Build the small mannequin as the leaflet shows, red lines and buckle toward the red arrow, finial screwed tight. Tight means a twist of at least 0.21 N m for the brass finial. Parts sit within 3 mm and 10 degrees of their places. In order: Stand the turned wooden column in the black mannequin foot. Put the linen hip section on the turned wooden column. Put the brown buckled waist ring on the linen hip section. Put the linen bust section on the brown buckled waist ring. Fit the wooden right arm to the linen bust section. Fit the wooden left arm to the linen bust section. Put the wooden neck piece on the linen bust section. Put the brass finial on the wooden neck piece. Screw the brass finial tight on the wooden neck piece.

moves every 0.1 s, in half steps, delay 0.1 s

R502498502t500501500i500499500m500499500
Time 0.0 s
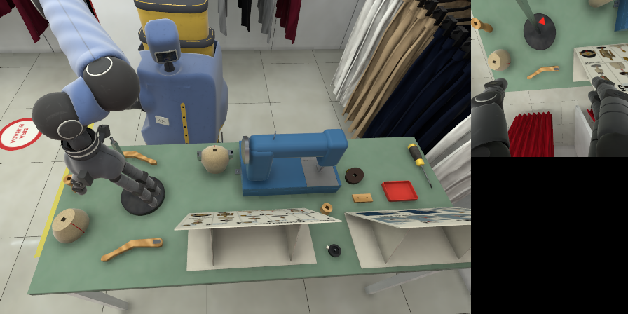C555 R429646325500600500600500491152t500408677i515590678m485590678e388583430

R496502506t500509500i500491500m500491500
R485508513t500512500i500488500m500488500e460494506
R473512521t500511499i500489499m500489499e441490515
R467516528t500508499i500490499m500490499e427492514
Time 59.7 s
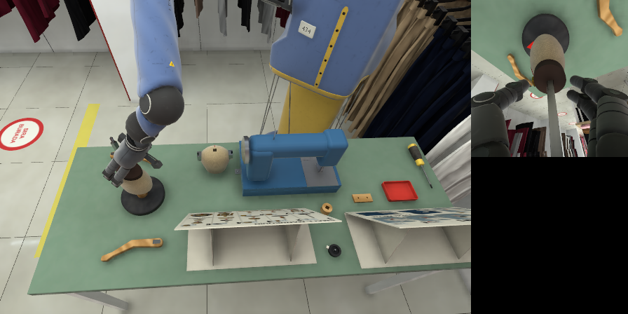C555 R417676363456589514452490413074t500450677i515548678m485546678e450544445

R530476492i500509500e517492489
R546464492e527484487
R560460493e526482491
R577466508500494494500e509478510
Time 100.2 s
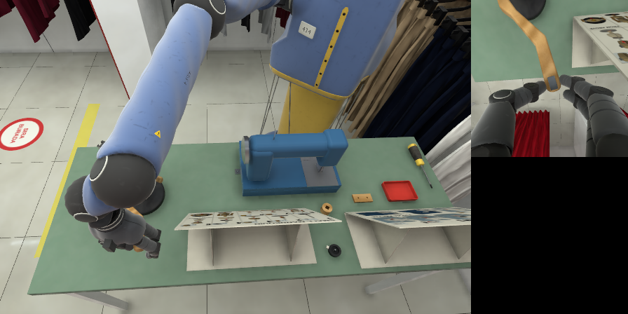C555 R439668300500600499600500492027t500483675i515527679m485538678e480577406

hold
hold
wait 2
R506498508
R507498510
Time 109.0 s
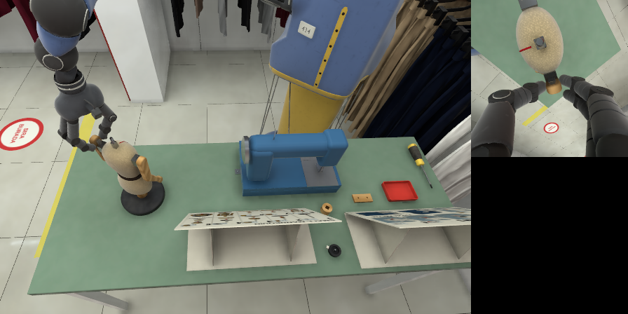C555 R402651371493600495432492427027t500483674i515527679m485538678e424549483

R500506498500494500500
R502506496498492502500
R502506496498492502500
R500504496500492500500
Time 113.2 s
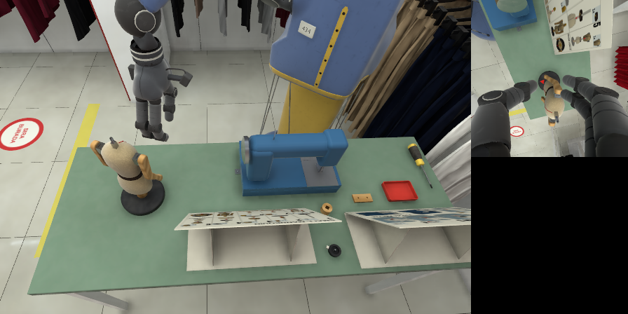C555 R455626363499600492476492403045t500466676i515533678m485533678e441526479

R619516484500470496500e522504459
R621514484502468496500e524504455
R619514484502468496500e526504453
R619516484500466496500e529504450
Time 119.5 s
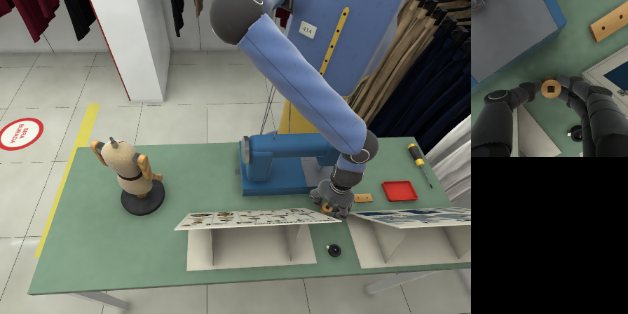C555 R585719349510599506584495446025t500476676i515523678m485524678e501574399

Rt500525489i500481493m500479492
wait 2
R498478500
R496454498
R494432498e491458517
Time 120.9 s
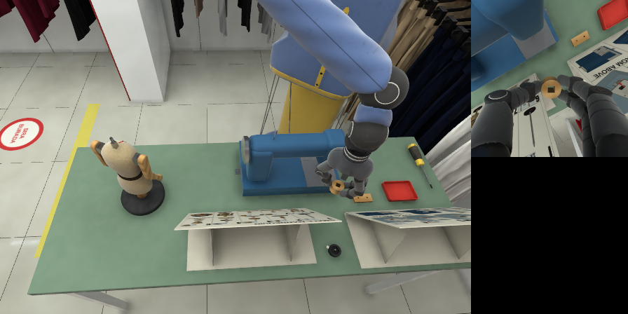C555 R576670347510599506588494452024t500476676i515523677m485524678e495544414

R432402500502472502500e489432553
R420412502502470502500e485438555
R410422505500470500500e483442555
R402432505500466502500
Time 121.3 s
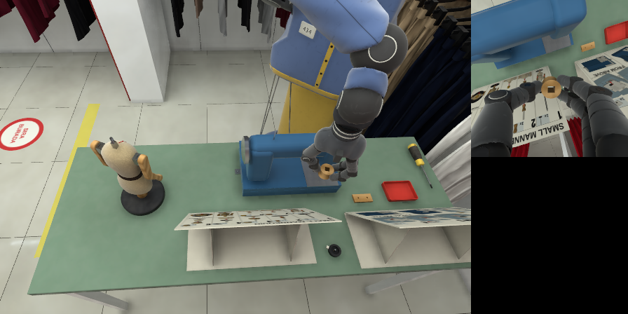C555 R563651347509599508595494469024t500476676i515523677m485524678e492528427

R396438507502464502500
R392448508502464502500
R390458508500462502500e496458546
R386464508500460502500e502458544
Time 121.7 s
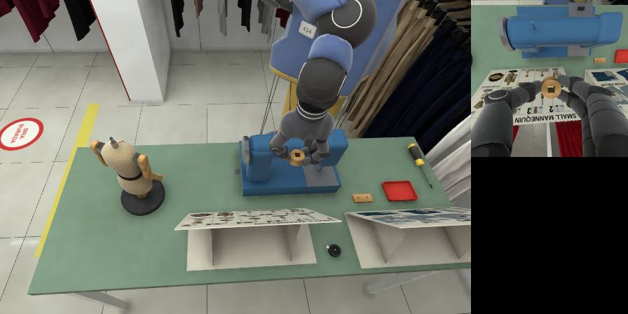C555 R536637349506599510600494499024t500476676i515523677m485524678e488517440

R386466512500460502500e504464538
R386472512500460502500e496478530
R382476510500460502500e467504520
R384482510500460504500e450520511
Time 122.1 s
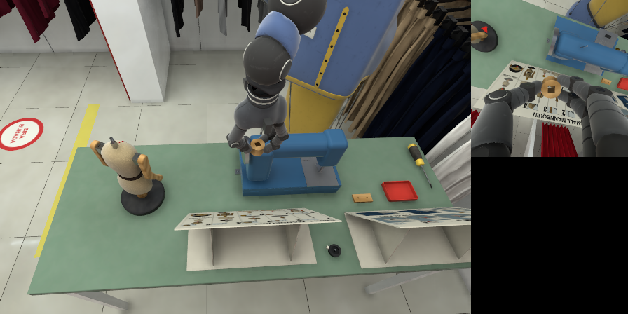C555 R510630352503599511595494530024t500476676i515523677m485524678e486508450

R384486512500460504500e442528507
R384486512502460504500e454522510
R386486512502460502500e467516512
R386486512500462502500e471512512
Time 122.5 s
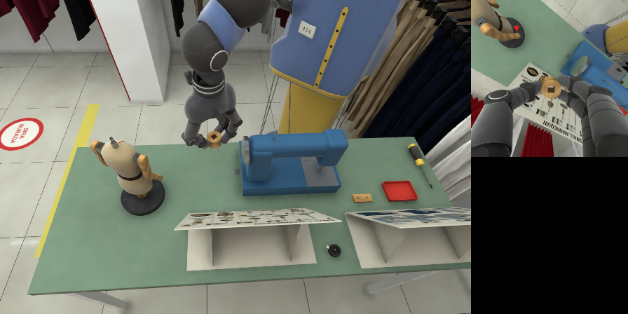C555 R483627354500599511581494558024t500476676i515523677m485524678e474512455

R385486514500464504500e481504513
R382486512500464504500e484504509
R386486512500466504500e474516507
R384486512500470504500
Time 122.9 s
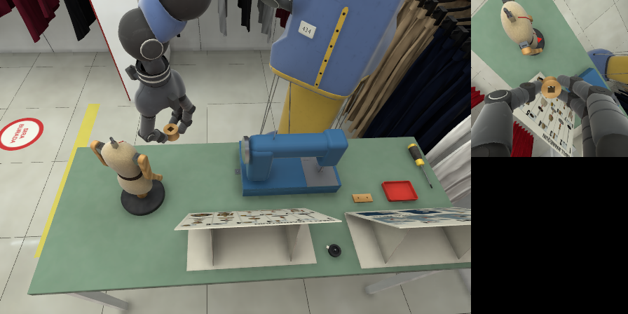C555 R457625357496599510562494578024t500476676i515523677m485524678e468513459

R384488512500472502500
R394488510500474502500e474520499
R406490509500478504500e470526496
R418502508500484504500e480522493
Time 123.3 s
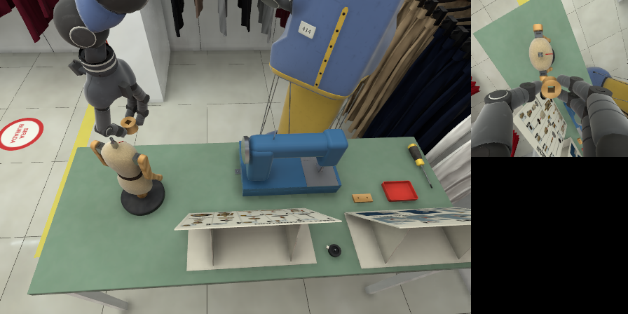C555 R432622360494599509544495590024t500476676i515523677m485524678e462516462

R432512508500488502500e485520491
R458524504500492502500e482526491
R478532503498494502500e472532493
R494530502e470532496
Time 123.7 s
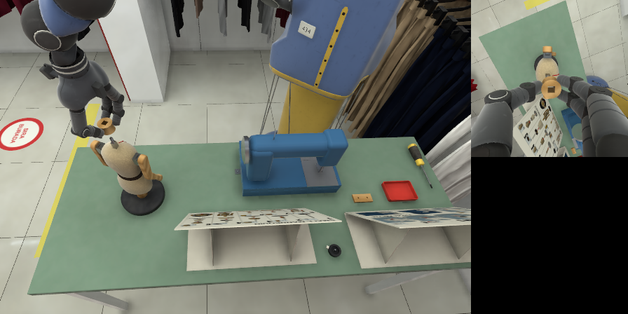C555 R418627361493599508536495593024t500476676i515523677m485524678e458520462

R500520500e476528493
R504508500500500502500e485520491
hold
hold
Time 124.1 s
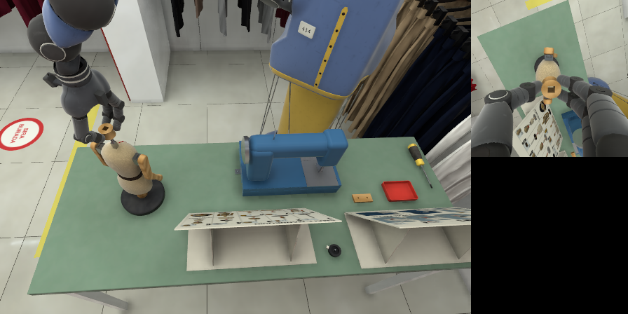C555 R417631362493599508535495594024t500476676i515523677m485524678e453524462

hold
hold
Rm500478492
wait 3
R504498500
R504500500500502498500
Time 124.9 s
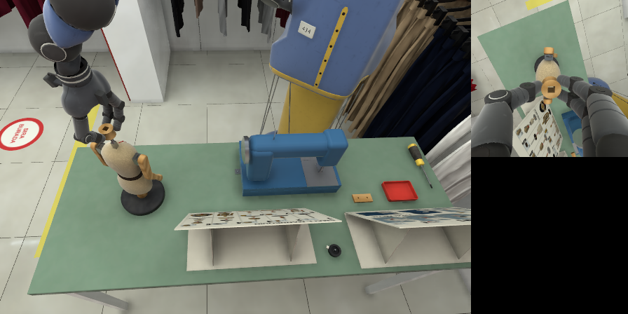C555 R417631362492599508535495594024t500476676i515523677m485524678e453524462

R504502500500504496500
R504504498
R504504500500502498500
R504504500
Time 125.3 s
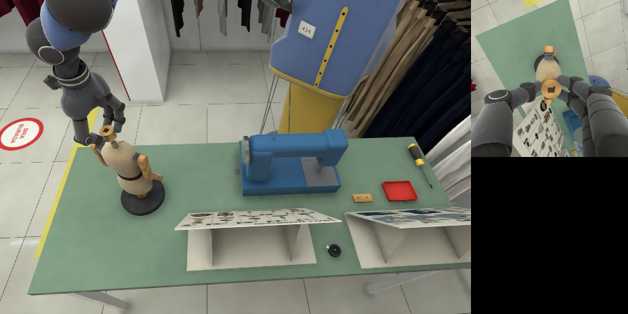C555 R417633361495600508537495593024t500476676i515523677m485524678e452525462

R504506502
R504508502
R504508502
R504508500
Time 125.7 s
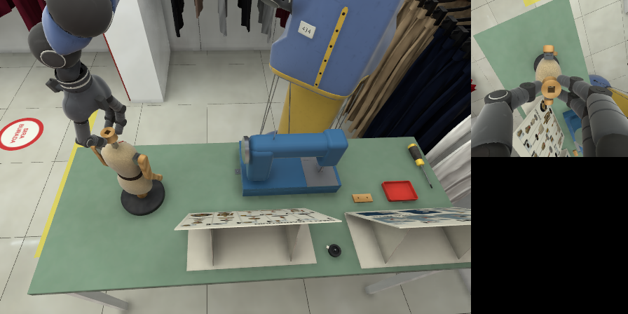C555 R417635361495600508537494593024t500476676i515523677m485524678e451526462

R504508500
R504508500
R504508502
R504508502
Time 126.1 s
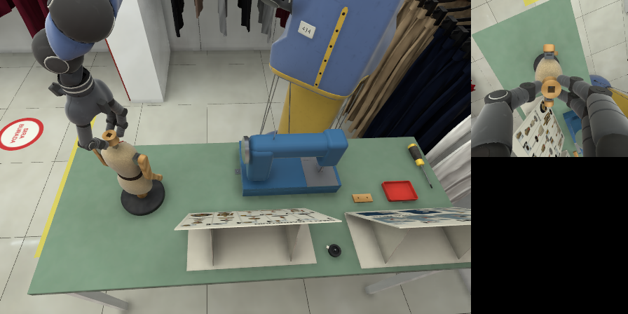C555 R418637361495600508537494593024t500476676i515523677m485524678e450528461

R502508502
R502506502
R504504500
R504500500
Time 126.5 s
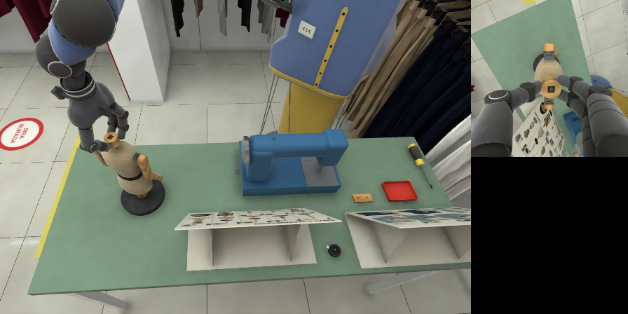C555 R418640361495600508537494593024t500476676i515523677m485524678e449529461

hold
hold
R504510502500506500500
R504520502500510500500
R502516502500512500500
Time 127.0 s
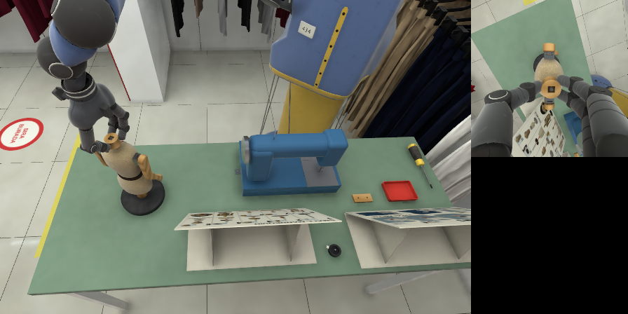C555 R418641361495600508539494592024t500476676i515523677m485524678e448530461

R502506502500512500500
R504498502
hold
hold
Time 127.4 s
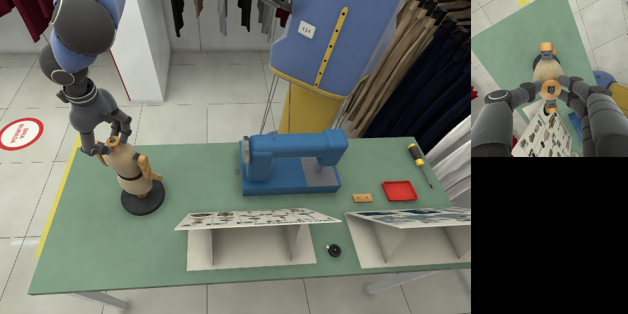C555 R418643361496600509545494589024t500476676i515522677m485523678e447532461

R504498502t500513495i500491497m500488496
Rt500500501i500499500m500499500
R504500502t500499500i500501500m500501500
Rt500498500i500503500m500503500
Rt500497499i500504500m500504500
Rt500494500i500508500m500507500
Rt500493500
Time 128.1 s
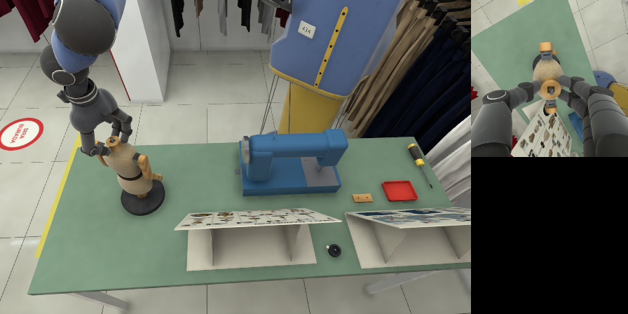C555 R418644361496600509545494589031t500473676i515525678m485526678e447532461

hold
Rt500500501i500500501m500499500
R504492500i500499500m500499500
R504488500i500499500
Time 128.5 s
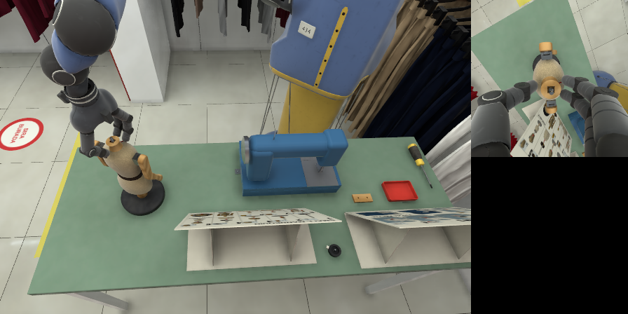C555 R418644361496600509545494589043t500466676i515532678m485532678e447532461

R504474500
R506460500
R518442503
R535432510
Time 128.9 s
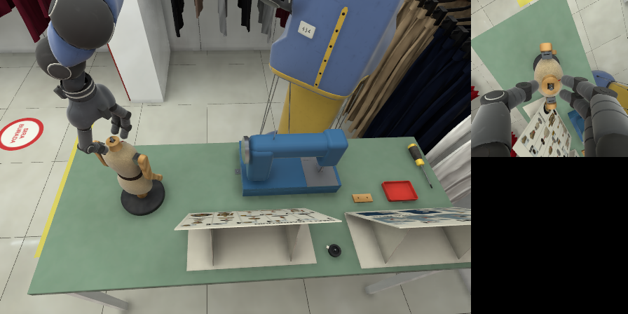C555 R418639361496600508545494589039t500468677i515531678m485531678e449530461

R563440525e519462525
R590462541500498500500e508464540
R603478551500496500500
R605490553500496498500
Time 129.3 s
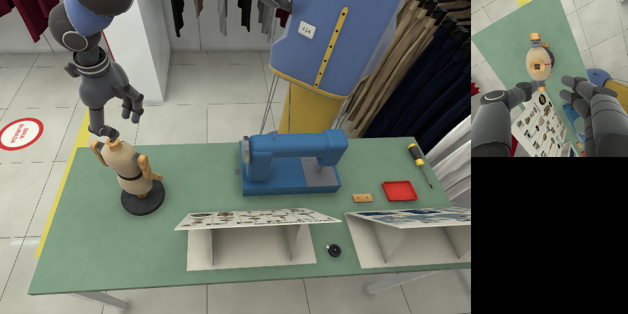C555 R431627366495600508545495589039t500468677i515531678m485531678e452521469

R605496553500496498500
R605498553502496498500e490488537
R607498552502496496500e494488532
R609498552500494496500e493492528
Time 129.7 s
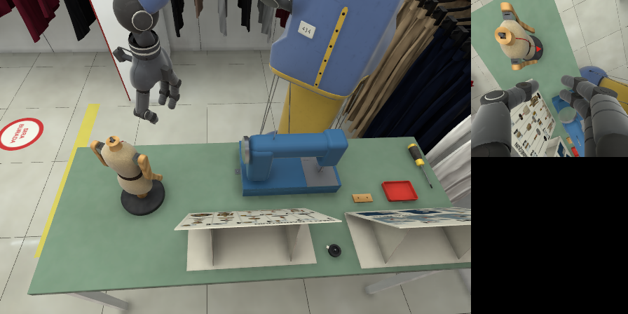C555 R454626378495600507542496591039t500468677i515531678m485531678e450516480

R609498554e493494526
R607498554500496496500e495496520
R607500552502494496500e497498516
R609500552502494496500e499496512
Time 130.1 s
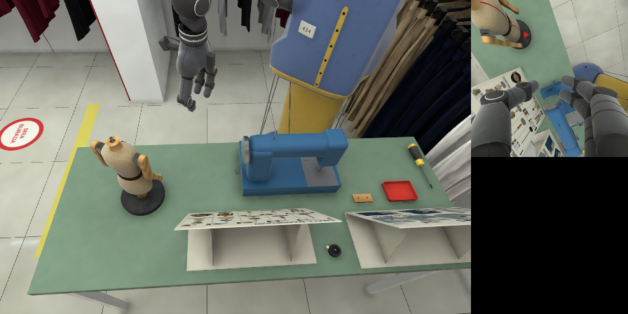C555 R477626389495600506539497592039t500468677i515531678m485531678e449513487

R609498552500494496500e500496508
R609498552500494496500e500496506
R607502552500494496500e504498498
R611504552502494496500e508496492
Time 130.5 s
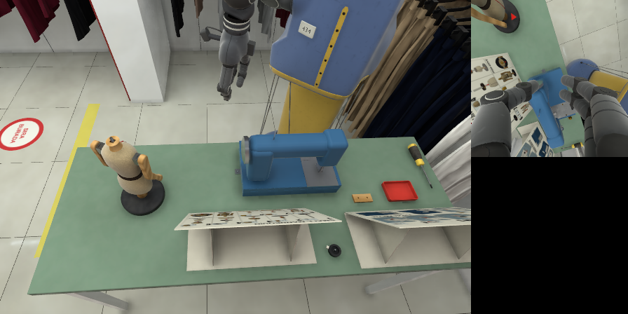C555 R497626399496600505535497594039t500468677i515531678m485531678e451511490

R611506550502492496500e511496485
R611510546500492496500e513498479
R609512546500494496500e517498473
R610516544500494496500e522498465
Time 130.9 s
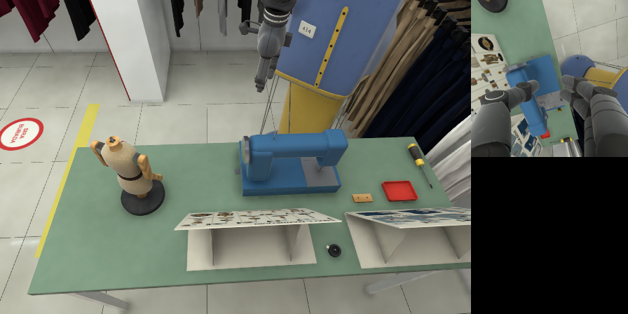C555 R524627411496600504529498596039t500468677i515531678m485531678e456508486

R612520542500494496500e526500455
R610524538502494496500e531502446
R610530534502494496500e539504436
R612538530500494496500e546506427
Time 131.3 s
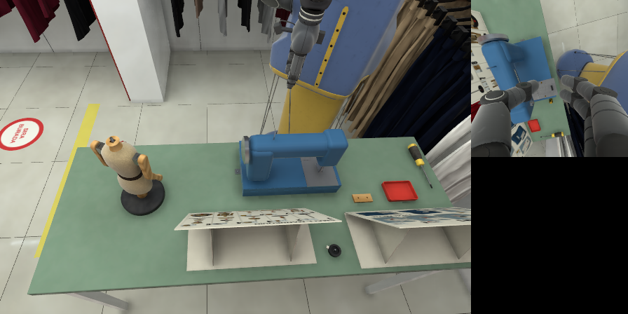C555 R545631419496600503525498597039t500468677i515531678m485531678e465506476

R609546524500494496500e556512419
R607554520502494496500e563518411
R601564511500494494500e567526404
R594572501500494496500e571534400
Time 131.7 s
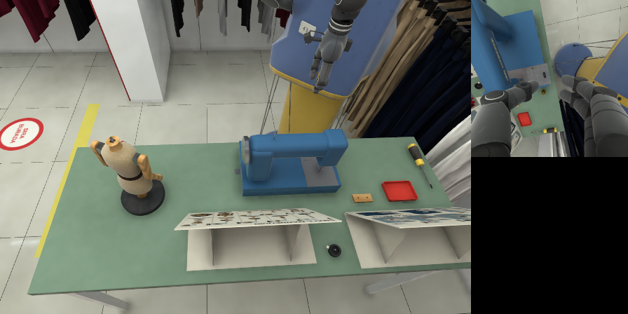C555 R571642426497600503520498598039t500468677i515531678m485531678e480506458

R586582492500494496500e575546398
R577590480500494496500e573554402
R565594473498494496500e567560406
R558600469498494496500e565568408
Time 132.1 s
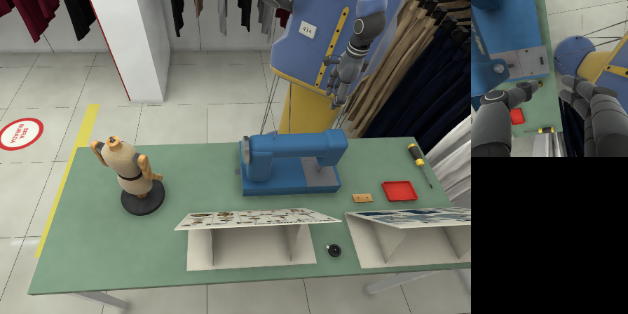C555 R589660424498600503516498599039t500468677i515531678m485531678e499514436

R556600467e566572416
R556600465498496498500e566576422
R552592469e561572433
R547586474496496498500e553566443
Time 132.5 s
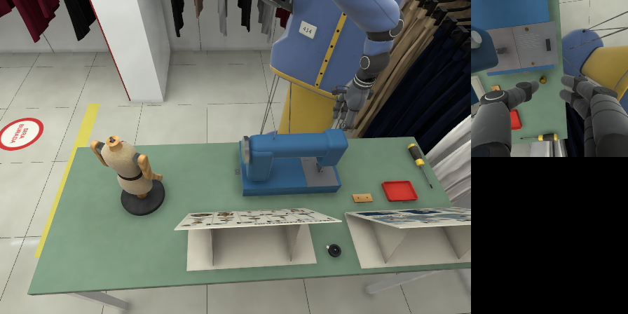C555 R601682416499600503512498599039t500468677i515531678m485531678e515530417

R537578478e544560454
R527568483498498498500e534556462
R517556489e521544471
R510544495
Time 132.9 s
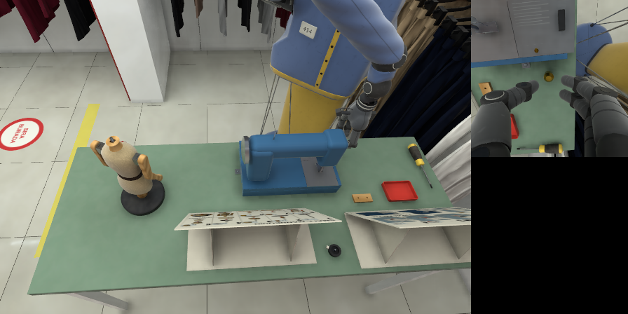C555 R609699411500600502510498600039t500468677i515531678m485531678e526543407

R506532500e501536482
R504520502e487536483
R500510502
R500502502
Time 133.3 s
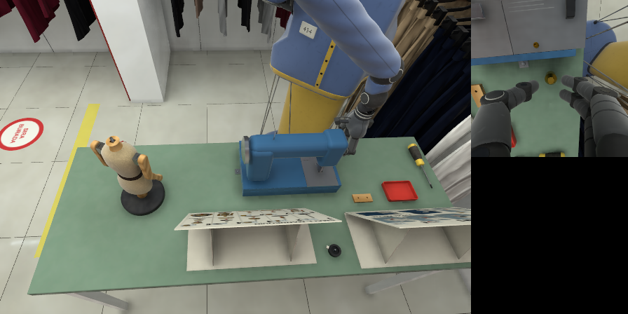C555 R610707410500600502510498600039t500468677i515531678m485531678e527551402

hold
hold
hold
hold
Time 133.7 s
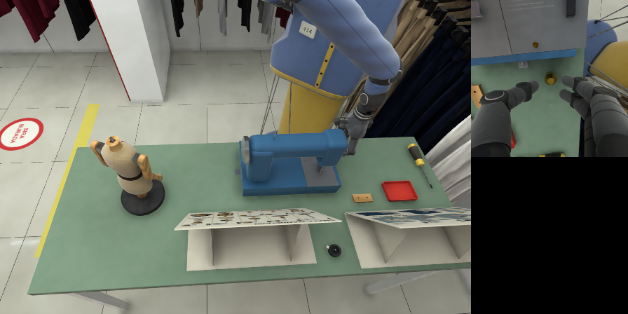C555 R610708410500600501510499600039t500468677i515531678m485531678e527552402

hold
R498500502
hold
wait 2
R500514502498498500500e485534487
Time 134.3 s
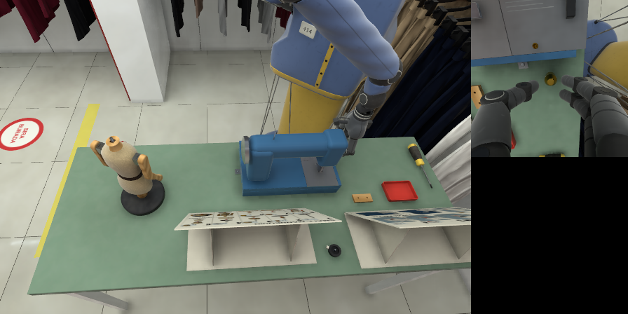C555 R610708410500600501510499600039t500468677i515531678m485531678e527552402

R500530502e477568473
R500536502e474580471
R502532502e477576475
R502524502e487552485
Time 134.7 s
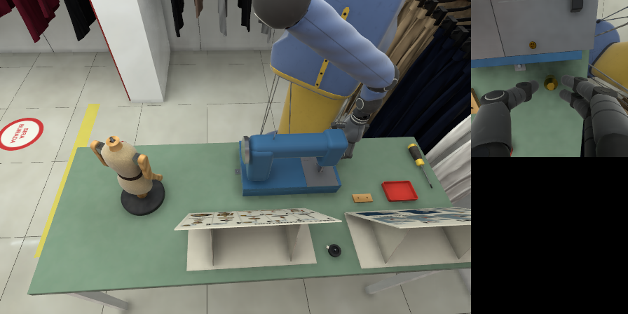C555 R610714410501600501509499600039t500468677i515531678m485531678e523563398

R502516502e498524492
R502508502e498512496
Re500502500
hold
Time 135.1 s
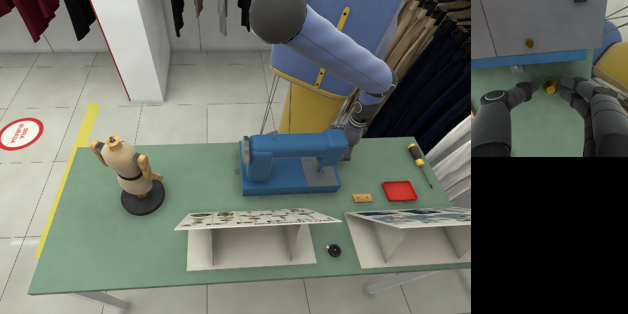C555 R610718411500600501509499600039t500468677i515531678m485531678e522571395

hold
R500498502t500505500i500496500m500496500
Rt500513500i500488500m500488500
hold
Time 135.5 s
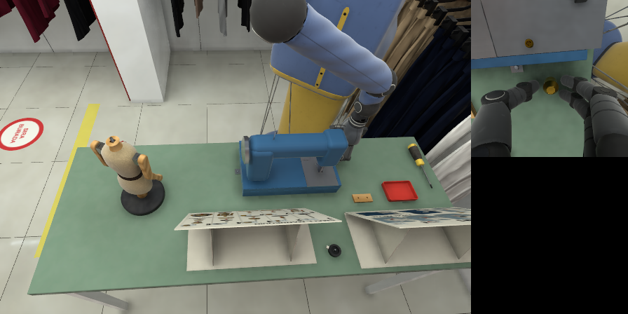C555 R610718411500600500509500600035t500471677i515529678m485529678e522570395

Rt500506500i500490500m500490500
Rt500500499i500499500
Rt500509497i500494498m500495498
Rt500518493i500489496m500491496
